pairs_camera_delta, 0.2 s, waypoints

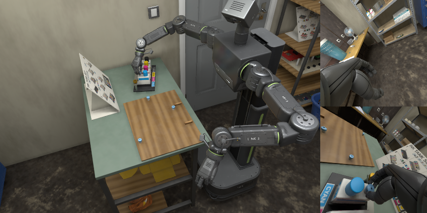R -147 -242 1724, 8 72 69, -45 64 -62, 14, tips 13 23 104, 21 49 105, 5 49 105, -8 36 47, -18 35 43. L 174 294 975, 8 72 69, 60 -58 55, 39, tips 13 -13 105, 20 -65 106, 6 -65 105, -9 -34 56, -18 -33 50. Base. Camera 1127, -7 -72 -69

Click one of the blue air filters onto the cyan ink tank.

R: position x=+0 y=-3 z=-3 rotation rx=-0.1 ry=-0.1 rz=+0.1 grip=-14 thumb thumb_x=+1 thumb_y=+12 thumb_z=-3 index index_x=-2 index_y=-6 index_z=-2 middle middle_x=+0 middle_y=-6 middle_z=-3 ring ring_x=+0 ring_y=+0 ring_z=+0 little little_x=+0 little_y=+0 little_z=+0 | L: position x=+1 y=+0 z=+0 rotation rx=+0.1 ry=-0.1 rz=+0.1 grip=+1 thumb thumb_x=+0 thumb_y=+0 thumb_z=+0 index index_x=+0 index_y=+0 index_z=+0 middle middle_x=+0 middle_y=-1 middle_z=+0 ring ring_x=+0 ring_y=+0 ring_z=+0 little little_x=+0 little_y=+0 little_z=-1 | base forward=+0 left=+0 turn_left=+0.0
